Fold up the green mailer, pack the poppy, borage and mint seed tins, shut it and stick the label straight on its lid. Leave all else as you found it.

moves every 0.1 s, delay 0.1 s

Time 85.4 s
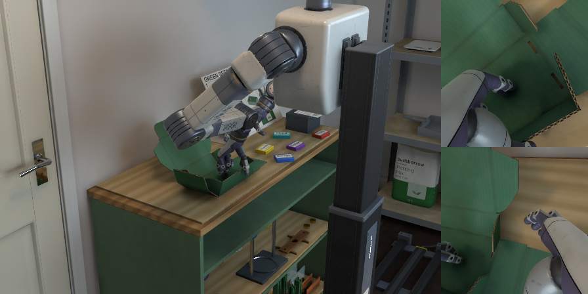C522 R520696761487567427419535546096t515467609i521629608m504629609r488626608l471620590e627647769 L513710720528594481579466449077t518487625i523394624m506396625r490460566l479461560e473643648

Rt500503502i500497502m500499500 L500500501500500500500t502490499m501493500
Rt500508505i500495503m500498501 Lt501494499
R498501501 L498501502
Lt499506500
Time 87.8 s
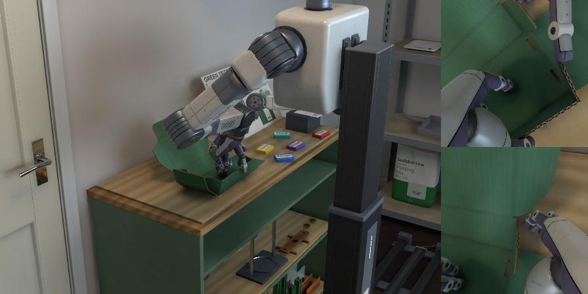C522 R503708750493575434422537551096t515468611i521625611m504626612r488626609l470622588e608658762 L512710721530593481578464448076t518482624i523394624m508387624r490460566l479461560e472642647

R504496490490505508500 Lt500497501
R508495493488505510500 Lt501496501
R509496492488505511500i504499502 Lt501496500
R510498491491505513500i504498503 Lt501497499m500500501
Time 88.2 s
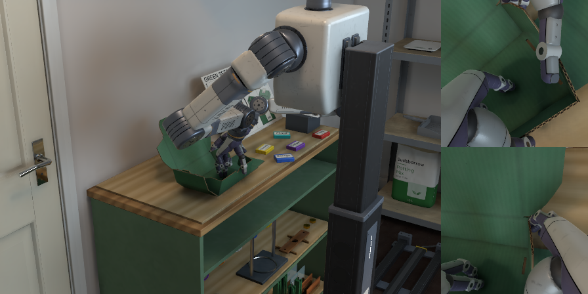C522 R505706746481564426422536552096t515468611i519627609m504626612r488626609l470622588e616658758 L512710721530593481578464448075t518481626i523394624m508387624r490460566l479461560e472642647

R510501490493506514500i504497503 Lt500502499
R510502490494506515500i504496503
R508502492494505513500i503495503m500499501 Lt500501499
R506501493495504509500 Lt500499499
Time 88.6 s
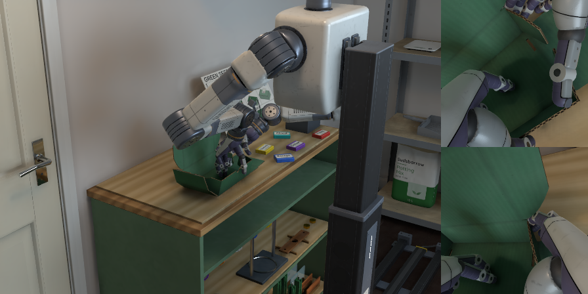C522 R508705742463552423421526555096t515468610i522627610m504628611r488626609l470622588e625658752 L512710721531593481578464448077t518482625i523394624m508387623r490460566l479461560e472642647

R503501494497503506500i501496502 Lt500498499
R502503495501502506500m501496502 Lt500497500
R501506497504500508500
R501506497505499508500m501495503 Lt500497501
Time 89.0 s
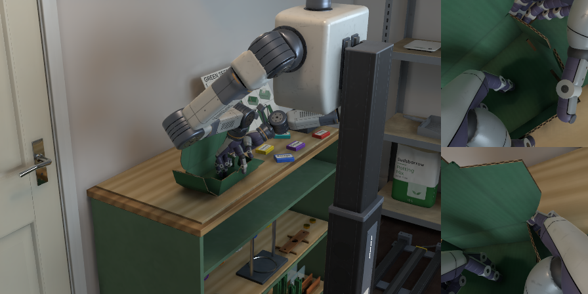C522 R509706741456546423422521558096t515467610i522626611m503629611r488626609l470622588e627658749 L512710721530593481578464448075t519481624i523394624m508388623r490460566l479461560e472642647

R501505498505499507500i500496502m501495503
R501504498m501495502
Rm501495502 Lm500500501
Rt496502502m501495502
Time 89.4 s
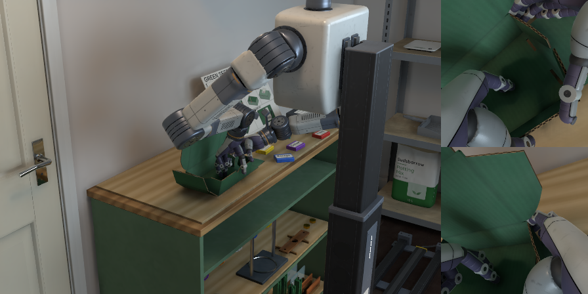C522 R509707741452546426420511559096t519466609i522626611m504627612r488626609l470622588e628659746 L512710721531593481578464448075t519481625i523394624m508387623r490460566l479461560e472642647

Rt495503502i500496503
Rt494503502 Lt496500499i500503501m498509502
L502502495i500512501m498518502
Rt492504502m501495502 L503492494
L502473493t499501500i500512500m499516502e490490498
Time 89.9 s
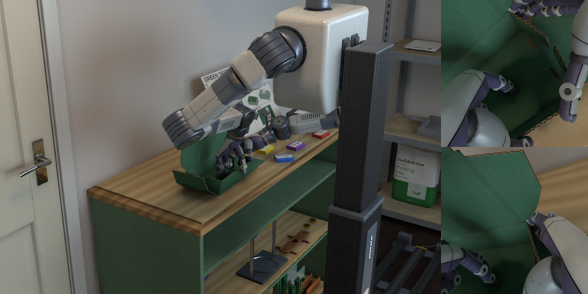C522 R509707741452546425420511559096t518466609i522625612m505626612r488626609l470622588e628659747 L513709719533592479577461449062t515480624i523404626m506402625r490460566l479461560e472643647

Rt491505503 L499453491i500511500m500513501e484483497
L496451487502502499500i500512500m500513500e481481489
Rt492506503i499497501m499496501 L492462484505507500500t500501500i500512500m500512500
Ri498497501 L488474482509511501500t500502500i500510500m500511500
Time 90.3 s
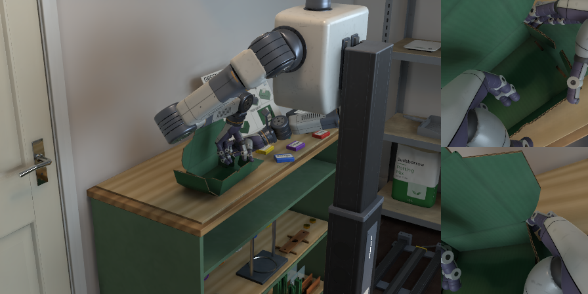C522 R509707741452546426420511559096t517466610i522625612m505626612r488626609l470622588e628659747 L512694716533592480575461447051t515482625i523416625m506415625r490460566l479461560e467637645

Rt491506503 L487482482512514502500t500496499i501500500m500501500r500500499
L486486481513515503500t500501500i501500500m499500500r499500500
Ri499498501 L485488481513516503500t500499500i500502500m500502500
Rt491507503 L484489480513516503500i500501500m500501500
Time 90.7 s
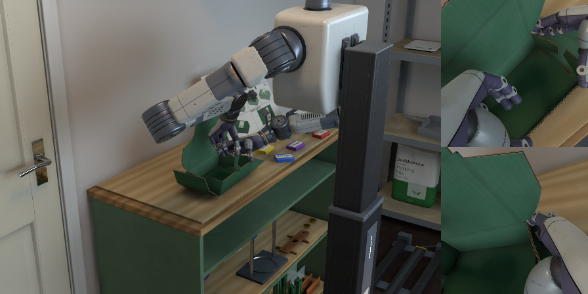C522 R509707741452546425420512558096t516467610i521624611m504626612r488626609l470622588e628658747 L505685708526596491563476426046t515482624i524421625m506421625r490460566l479461560e459629626

Rm499496502 L484490480513516503500t500498500i500501500m500501500
Rt491507504i499498501 L484489480514515503500t499500500i500501500m500501500e496475447
L484489480514515502500t500498500i500502500r501500500
Rt492507504i499499501 L484489480514515502500t500494499i499504499m500504499r501500498l500500498
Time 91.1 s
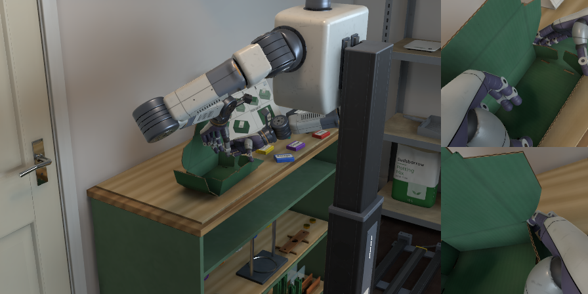C522 R509707741452546425420512558096t516467610i521625611m504626612r488626609l470622588e628658747 L499681700521598504545494411043t515481624i524423626m506423625r490460566l479461560e457620605

L483490479514516503500t500501500i500502500m500502500r501500500l500500499
Rt491508504 L484492479513516503500t500502500l500500501
L483494480513516503500r499500501l500500501
L483496481513515502500
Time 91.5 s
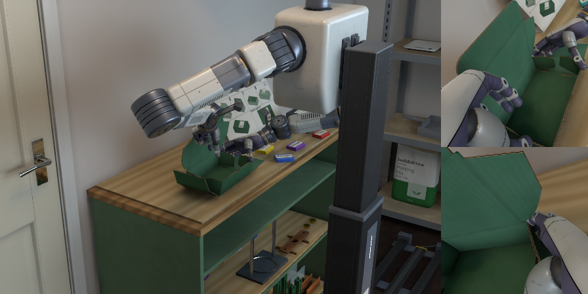C522 R509707741453546425420512558096t516467610i521626611m504626612r488626609l470622588e628658747 L492678692519597517524513404041t515481624i524425625m506425625r491460566l479461560e461609586

L483499480514515502500
L482501480514516502500
Rt490508504m500495502 L481503480514516502500
L480504481514515503500e492471505
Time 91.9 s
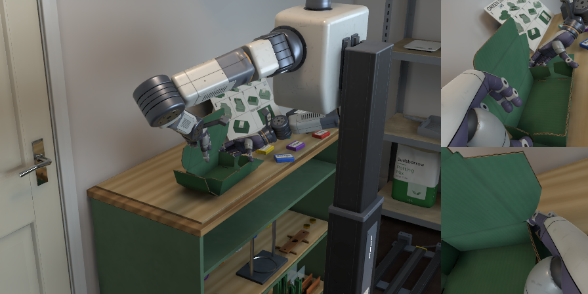C522 R509707741453546425420512558096t516467610i521626611m504626612r488626609l470622588e628658747 L486677685521593530505529404041t515481624i524425626m506425625r490460566l479461559e464600579

L481506480514515503500e496484503
L483508479513516502500e499496501
Ri499497502 L483508479513516502500e501504499
L484510480513516502500e501510500
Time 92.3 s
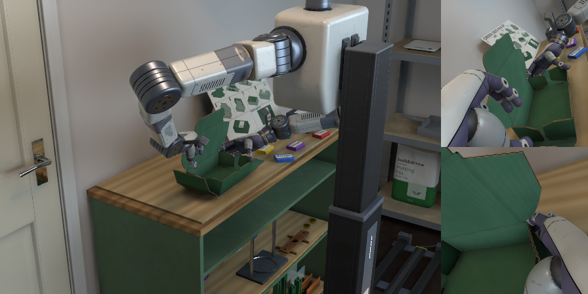C522 R509707741453546425420512558096t516467610i521625611m504626612r488626609l470622588e628658747 L478680676525586544481549415041t515481624i524425626m506425625r490460566l479461559e462593579

Rt490508504 L485512482513516503500e500515503
L487520486512514502500e497521510
L490531490509511502500e493526519
Rm500494502 L494541494507508501500e492530525
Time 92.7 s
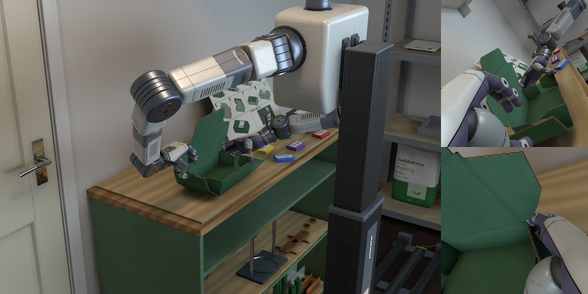C522 R509707741452546425420512558096t516467610i521625611m504626612r488626609l470622588e628658747 L473687670532579552464561429041t515481624i524425626m506425625r490460566l479461559e461601583

Rt489508504i499498501 L497545499505506501500e493533529
L500535501503504501500e496526523
hold
Ri499498501m499495502 L500503500
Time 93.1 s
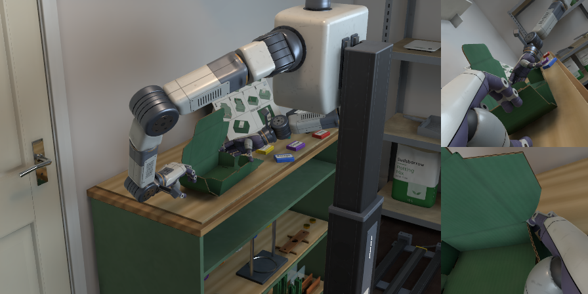C522 R509707741453546425420512558096t516467610i521625611m504626612r488626609l470622588e628658747 L472701670534577554459564435041t515481624i524425626m506425625r490460566l479461559e459611592

hold
hold
hold
hold
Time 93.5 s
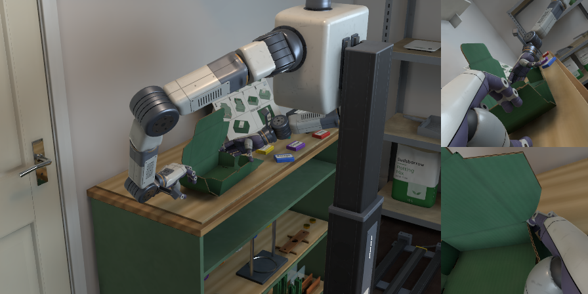C522 R509707741453546425420512558096t516468610i521625611m504626612r488626609l470622588e628658747 L472701670534577554459564435041t515481624i524425626m506425625r490460566l479461559e459611592

L499500500
Ri500498501m500495502 L499500499
Rt488508504
hold
hold
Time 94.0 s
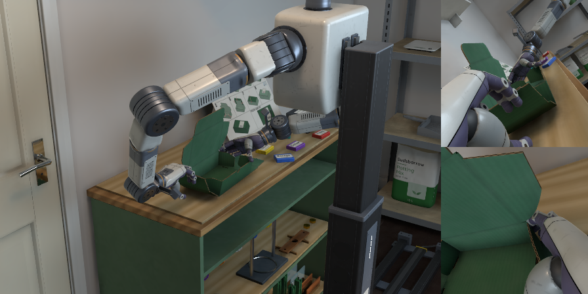C522 R509707741453546425420512558096t515467610i521625611m504626612r488626609l470622588e628658747 L472701669534577554459563435041t515481624i524425626m506425625r490460566l479461559e459610591

L505503516500499500500
L511504531
L516498537
Rt488509504i499499501 L516491534
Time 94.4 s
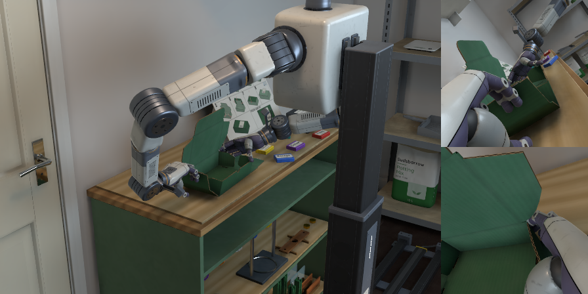C522 R509707741453546425420512558096t515467610i521625611m504626612r488626609l470622588e628658747 L476701679534577554460564434041t515481624i524425626m506425625r490460566l479461559e458613595

L517489530500499500500
L520491530
L523496534i500496500m501489503
Ri503495503 L524501539i500492501e495510523
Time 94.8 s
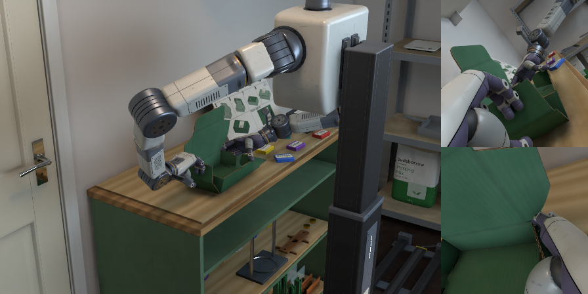C522 R509707743451547426421513560096t514466609i516630607m503626612r487628607l470622588e629658748 L481697687533577555461564434029t515481624i523434624m506440621r490460566l479461559e457614597

Ri506493505 L523506537499501503500i501488502m501479506
Rt494507504i508494505m502497501r501498501l501497503 L520509533498501506500i501486502m501474507
Rt499507505i505493506m501498501r500498501 L511512518496500512500i501487502m501482503
Rt500507505l501497503 L506512506496499517500
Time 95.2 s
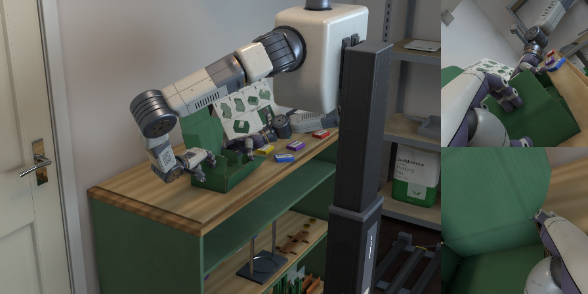C522 R509707743451546426421513560096t516465608i517632605m504625612r488628607l471620589e629658747 L487700699529579554457562434043t515481624i524424625m507423625r490460566l479461559e457617603

Rm500499500 L504509502496499520500m500492501
L502507502497498520500i499499500m499502500
L501505504497497520500i499502500m499509499
L501506504497496519500i499504499m499510498
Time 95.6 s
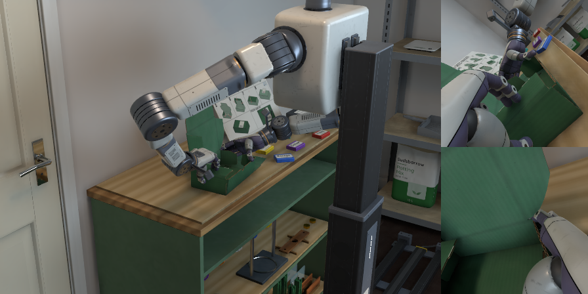C522 R509707741452546426420512559096t519466609i519631607m504625612r488627608l472618591e628658747 L488703700507586551445546430050t515481624i524418626m507416627r490460566l479461559e457617601

L501505503497496519500i500505499
L501506501497495518500i500506499
L500506502497495517500i500505500m500501500
L499506502496494515500i500505500
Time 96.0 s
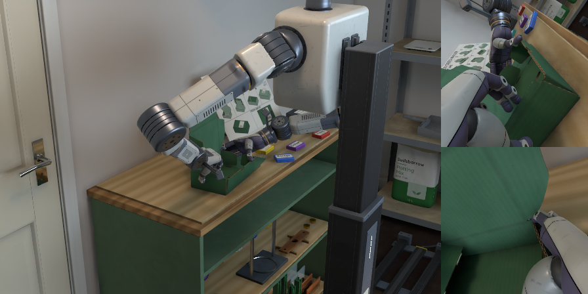C522 R509707741452546425420512559096t520467610i519629608m504625612r488627608l472618591e628658747 L488704701482586547440528425044t515481624i524422625m506424625r490460566l479461559e462623596

L498504502498496510500i500505500
L499502500499498504500
hold
Li500504500
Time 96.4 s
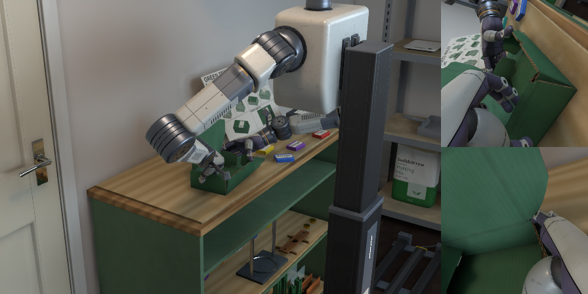C522 R509707741452546425420512559096t520467610i519629608m504625612r488627608l472618591e628658747 L487705701470585544440519422042t515481624i524424625m506425625r490460566l479461559e468629593

hold
L498504500498498502500t500496500i500501500m500504500
L498507501493496504500i500499500
L498510501490493506500t500496500m500504500
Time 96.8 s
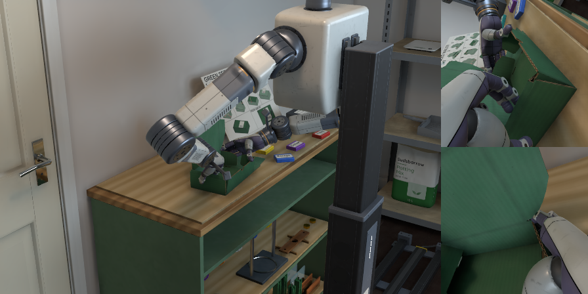C522 R509708741452546425420512559096t520467610i519629608m504625612r488627608l472618591e628658747 L487706701468585542441517421039t515480624i524424625m506427625r490460566l479461559e468629592

L497512502489492507500t500496500m500504500
L498513500490493506500t500496500i499500500m500504500
L498512499491495505500t500496500m501500500
L497511497494496503500t500496500
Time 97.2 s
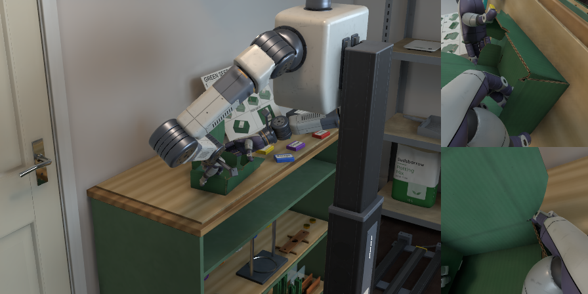C522 R509708741452546425420512559096t521468610i519629608m504625612r488627608l472618591e628659747 L487710702457587525448500414035t515474624i523422625m506428626r490460566l479461559e469635598

L496509496t500497500m500501500
R500501498 L496507496t500497500i501500500m500501500
L497505497499500500500t500497500m500501500
Lt500497500
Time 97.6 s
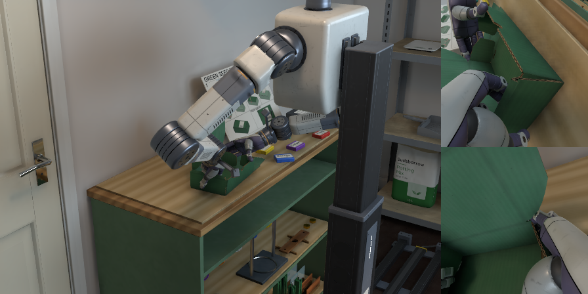C522 R509708741452546425420512559096t521468611i519628609m504625612r488627608l472618591e628659747 L486711701455587523450497413032t515471624i524421625m506426625r490460566l479461559e470636598

L498503498t500497500m500501500
Lm500501500
Lt500498500
L498502497502502498500t499497500m500501500
L498500496506504496500i500501500
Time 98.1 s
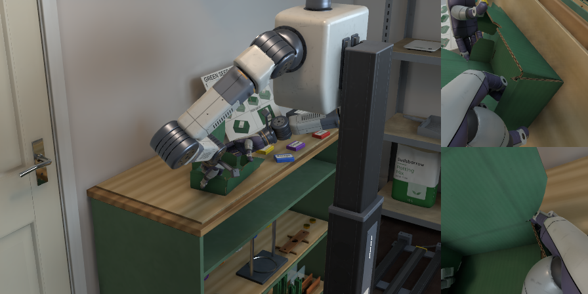C522 R509708741452546425420512559096t521468611i519628609m504625612r488627608l472618591e628659747 L486711701456587523450497414030t516467624i524421625m506425625r490460566l479461559e470635598

L497499494510507494500t500497500i500501500m500501500
L497497493512508492500t500501500
L496497493513509492500t501493497i499505499m500506498r500500499l500500499
Rt495505503i500497501 L497497495512508492500t502483494i499511499m500511497r500500497l500500497
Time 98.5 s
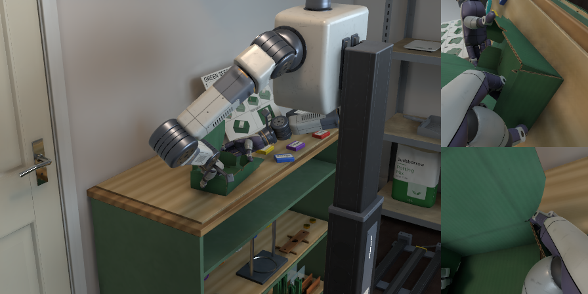C522 R509707740452546425420512558096t521468611i521627610m504625612r488627608l472618591e628659747 L486711700464586536443510418028t515465624i524419625m506424626r490460566l479461559e470632594

Rt495506504m500499501 L497499495509507494500t503474488i499517498m499516495l501500497
Rt495507504i500497501 L497499496506505495500i499515498r500500497l501499497
Rr500499501 L498499497504503497500t502481490i499515497m499514495r500500497l501499498
Rt494507504 Lt503482491m500514495l501499498
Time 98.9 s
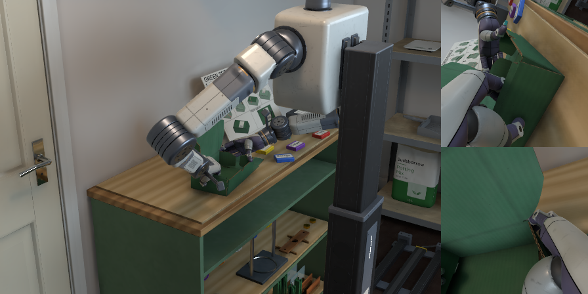C522 R509707740453546425420512558096t521470612i521625610m505625612r488627608l472618591e628659747 L485710698475583550437526427014t516455621i524425625m506429625r490460563l479460556e469629591

Rt494505503i500499501 Lr500500497l500500498
Lm500514495l500500498
Rr500499501 Lr500499497l500500498
Rt494505503m499498501 L499500500500499498500
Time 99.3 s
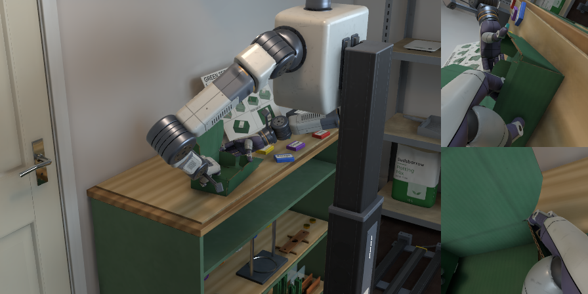C522 R509707740453546425419512558096t521470612i521625610m505625613r488626609l472618591e628659747 L485710698476583551437526427013t516456621i524425625m506429625r490460559l479459554e469629591

Rt494507504i500497502 L498506501496499494500r500499498l500499498
Rr500499501 L498511502492498491500
Rm500497501r500498501l500499501 L499511503488497490500
Rt494507504 L500510503485497490500t504484493r500499499l500500499
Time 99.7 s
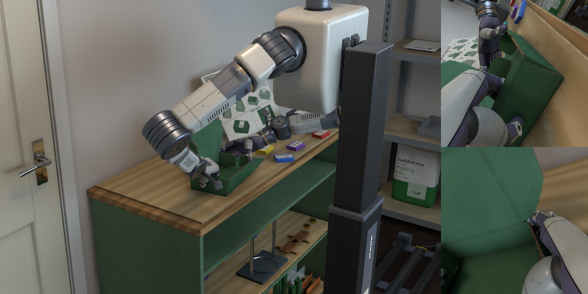C522 R509707740453546425420512558096t522471613i520625610m504625613r488625610l472618592e628658747 L485712698481589543441525423006t513453619i523430624m506432623r490459557l478458552e464626597

L501510504485498489500t505484493m500510497
Rt494507504 L501511503486499489500i499505499r500499499
L500512502490499492500r500498499
hold
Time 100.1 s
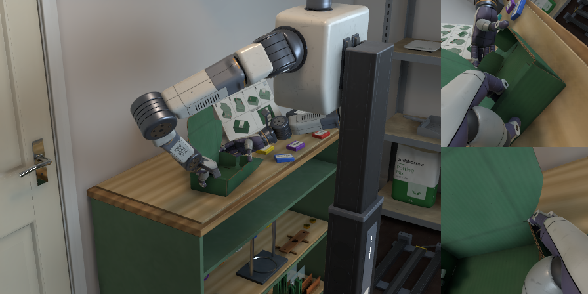C522 R509707740453546425420512558096t522472614i520625610m504625613r488624610l472617592e628658747 L485712698490595530445520419004t512453620i523433624m506435623r490458556l478458551e455617607

hold
L501513502493500492500m499508497
L501514503490500487500
L501515502490500484500
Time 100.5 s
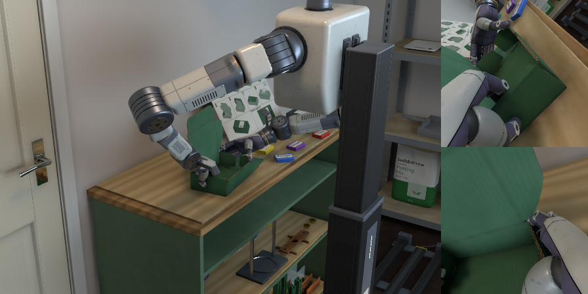C522 R509707740453546425420512558096t522472614i520625610m504625613r488624610l472617592e628659747 L486712698496596526446520418004t511453620i523433624m506435623r490457555l478458551e453613612

L500516502491500483500
L500517501492500487500
L499518501
Lt508478490i500508498m500510496
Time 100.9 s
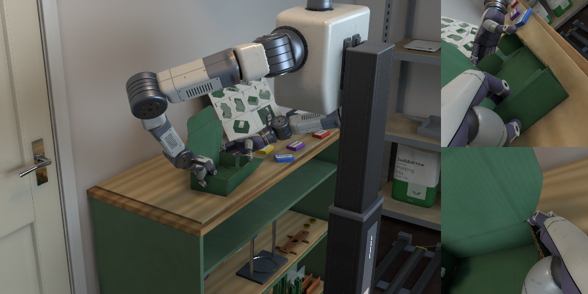C522 R509707740453546425420512558096t522472614i520625610m504625613r488624610l472617592e628659747 L486711698508597523448524418005t510455621i523434624m506436623r490457555l478459551e450609618

hold
hold
R500495504t495506503 Lt507481491i499506498m500509496
R501487509t495503501i501498501m500498500r500501499l500501499 L500515501t503492497i500503499m500504499
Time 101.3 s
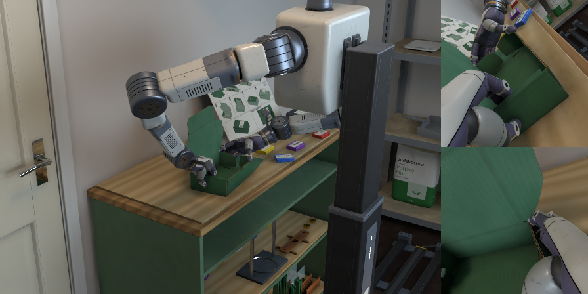C522 R509707740453546425420512558096t521474615i520625610m504625613r488624610l472617592e628658747 L486711698507597523448524418005t510455621i523434624m506436624r490457555l478459551e450609619

R507484519t494496496i501501499m500501498r500504497l499505495 L501495500t500501500i500499500m500499500r500500499
R513485529503499501500t496490492i501505496m500505496r500507495l498507492 L502473500t500503500i500497500m500497500r500500501
R515487529505494500500t498489492i501506496m500506496r500506495l498506493 L506458505494499496500t500505500i500496500m500496499r499500500
R513488523508489499500t499492493l499504495 L508457507492497500500t502516502i500492501m500493500r500502502l500501503
